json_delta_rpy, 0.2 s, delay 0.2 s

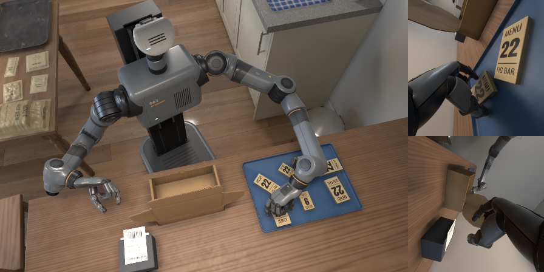R 378 -366 147, 94 3 -34, 2 99 15, 20, tips 17 22 124, 26 71 125, 6 44 75, -13 40 67. L 669 171 23, 47 -14 -87, 15 99 -7, 49, tips 16 -2 124, 28 -91 125, 6 -44 75, -13 -40 67. Base. Camera 786 -188 1147, -43 21 -88, 48 87 -3

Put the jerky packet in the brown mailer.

{"left": {"grip": 0.36, "thumb": {"thumb_x": -0.9, "thumb_y": -9.4, "thumb_z": 0.0}, "index": {"index_x": -1.0, "index_y": 9.3, "index_z": 0.0}}}
